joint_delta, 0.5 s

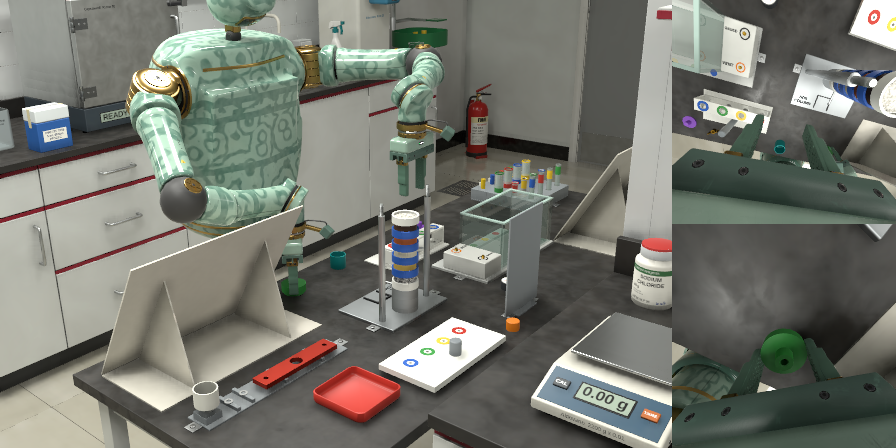R joints 65 27 -101 114 82 -96 75, 316 -81 22, 0 -1 -100, 73 -68 1, 56. L joints 100 32 -97 96 124 -102 99, 495 137 240, 1 0 -100, 6 -100 0, 55. Torso joints 340. Base. Camera 1543 -1233 794, -64 68 -35, 73 68 -3

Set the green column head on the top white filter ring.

R540507507545552468535487 L501500499499502498500500 B500500500
